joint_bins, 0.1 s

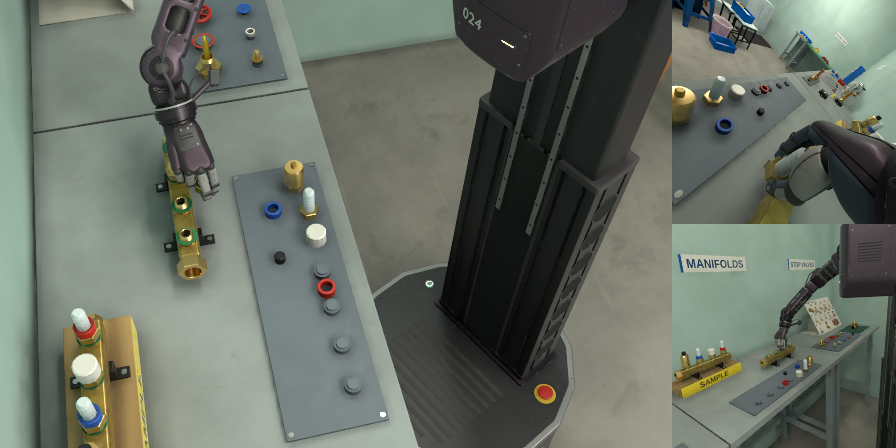R joints 61 62 -106 78 -41 36 81, 410 -290 89, 1 0 -100, 25 97 0, 24, tips 12 20 104, 20 57 106, 6 57 105, -9 35 48, -18 35 43. Torso joints 850. Base. Camera 786 499 1123, -38 -46 -80, -77 63 0

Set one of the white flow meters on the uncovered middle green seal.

131 115 131 104 126 157 107 29 128 128 128 128 128 128 128 128 128 128 128 128 128 128 128 128 128 128 128
